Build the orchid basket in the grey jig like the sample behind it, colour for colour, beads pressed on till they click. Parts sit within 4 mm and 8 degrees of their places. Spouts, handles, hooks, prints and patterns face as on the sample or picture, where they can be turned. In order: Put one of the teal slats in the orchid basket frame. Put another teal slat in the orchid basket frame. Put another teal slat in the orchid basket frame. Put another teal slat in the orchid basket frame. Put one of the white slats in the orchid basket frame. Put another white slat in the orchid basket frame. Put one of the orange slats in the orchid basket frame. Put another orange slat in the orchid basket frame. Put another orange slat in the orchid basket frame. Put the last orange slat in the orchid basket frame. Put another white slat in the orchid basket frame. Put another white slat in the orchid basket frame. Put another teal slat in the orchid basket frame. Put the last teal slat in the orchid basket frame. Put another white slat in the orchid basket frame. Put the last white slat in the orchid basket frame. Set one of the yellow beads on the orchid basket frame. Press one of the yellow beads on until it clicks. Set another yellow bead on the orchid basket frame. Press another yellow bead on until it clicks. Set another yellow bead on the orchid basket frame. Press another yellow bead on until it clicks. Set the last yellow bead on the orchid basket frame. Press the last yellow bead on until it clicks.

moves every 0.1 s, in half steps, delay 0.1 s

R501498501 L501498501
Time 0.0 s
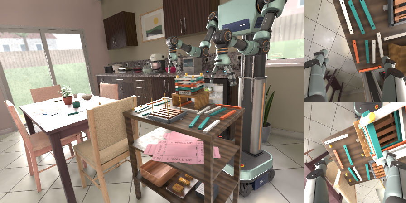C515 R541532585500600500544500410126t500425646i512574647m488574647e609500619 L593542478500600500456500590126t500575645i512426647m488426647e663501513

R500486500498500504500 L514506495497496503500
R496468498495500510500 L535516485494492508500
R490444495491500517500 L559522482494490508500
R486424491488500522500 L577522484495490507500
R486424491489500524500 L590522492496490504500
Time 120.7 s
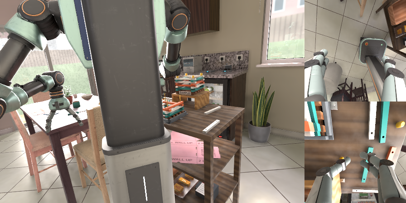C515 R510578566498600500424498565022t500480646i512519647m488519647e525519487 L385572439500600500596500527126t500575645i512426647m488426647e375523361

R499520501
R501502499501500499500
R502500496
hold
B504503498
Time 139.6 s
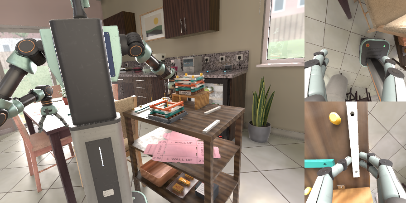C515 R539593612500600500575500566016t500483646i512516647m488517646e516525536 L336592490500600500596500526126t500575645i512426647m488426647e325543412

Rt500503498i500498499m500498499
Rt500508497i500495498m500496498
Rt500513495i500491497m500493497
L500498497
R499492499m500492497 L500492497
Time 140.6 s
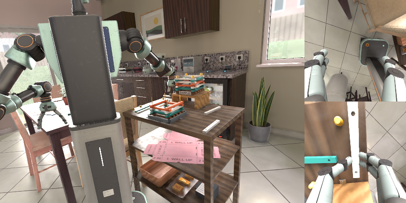C515 R539586612500600500575500566013t500485645i512515646m488515646e516519536 L336585490500600500596500526126t500575645i512426647m488426647e325537412

R500452497e500460500 L499454499e494458503
R499456499e499460501 L499460499e499460501
R499458499e499460501 L500460497e500460500
R499460499e499460501 L500462497e503462500
R500458497e499460501 L500460497e501462501
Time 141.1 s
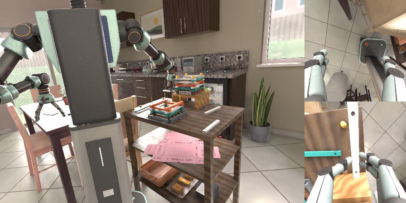C515 R539574612500600500575500566013t500485645i512515646m488515646e516508536 L336572490500600500596500526126t500575645i512426647m488426647e323526412

R500460497e499462501 L499460499e501462501
R500456497e499460501 L499458499e499460501
R497458497e499460501 L499460499e503460500
R499458499e499458501 L500460497e503460500
R500458497e499458501 L499458496e500460500
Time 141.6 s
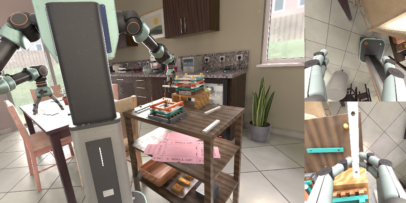C515 R538563612500600500575500566013t500485645i512515646m488515646e517498536 L336562490500600500596500526126t500575645i512426647m488426647e323515412

R500456497e499460501 L500458497e501460501
R500458497e499460501 L499460499e504462502
R500458497e499460501 L499460499e503462500
R497458497e499460501 L500460497e500460500
R497458497e499460501 L500460497e503462500
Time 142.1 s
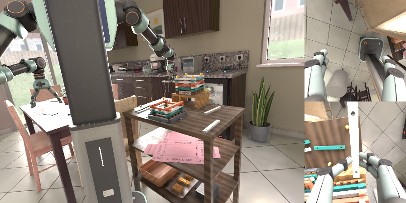C515 R539552612500600500575500566013t500485645i512515646m488515646e516486536 L336551490500600500596500526126t500575645i512426647m488426647e323504412

R500460497e499460501 L499462499e504462502
R500464497e497458503 L499466499e508466500
R499472499e496464504 L500474497e514472498
R499486499e496480504 L499488496e510486499
hold
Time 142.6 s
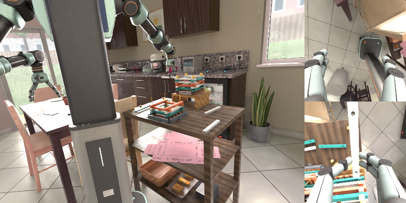C515 R539543612500600500575500566013t500485645i512515646m488515646e516476536 L336542490500600500596500526126t500575645i512426647m488426647e325494412

hold
hold
hold
R499496493
R490500477 L500498497
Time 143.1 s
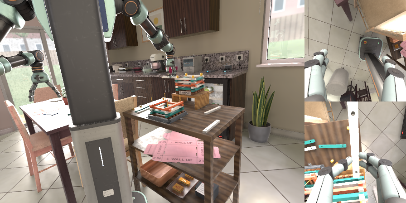C515 R538543612500600500575500566013t500485645i512515646m488515646e516475536 L336542490500600500596500526126t500575645i512426647m488426647e325493411

R477504456
R463510436500496500500
R453516421500492500500
R445518412500488500500
R443518414501488501500
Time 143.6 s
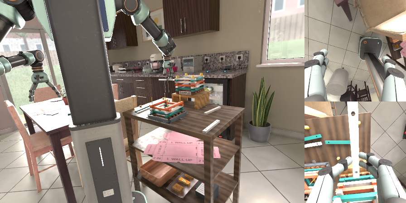C515 R530547597501600500573500569013t500485645i512515646m488515646e524485520 L336542490500600500596500526126t500575645i512426647m488426647e325493411

R440518414500488503500
R440516416499488501500
R437514416499488501500
R437512416500490503500
R437510416501490501500
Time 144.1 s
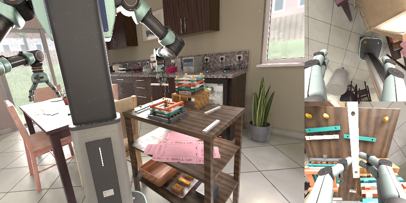C515 R513552574500600500564500577013t500485645i512515646m488515646e534487499 L336542490500600500596500526126t500575645i512426647m488426647e325494412

R437510416500488500500
R443510422
R453506437499496501500
R472502463
hold
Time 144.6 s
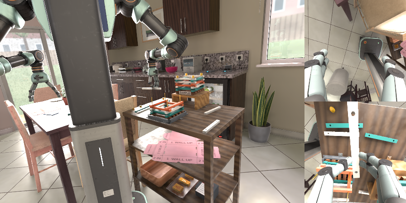C515 R499554554500600500558500581013t500485645i512515646m488515646e535489485 L336542490500600500596500526126t500575645i512426647m488426647e325494412

hold
R501500501
hold
B493496494
B480490482
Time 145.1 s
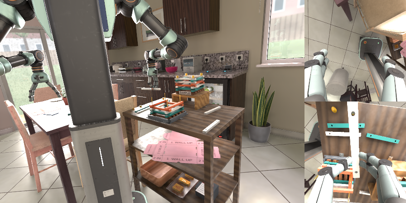C515 R498555554500600500559500581013t500485645i512515646m488515646e535490484 L336542490500600500597500526126t500575645i512426647m488426647e325494412

B466483470
B457479462
B454477460
B458479464
B468484472
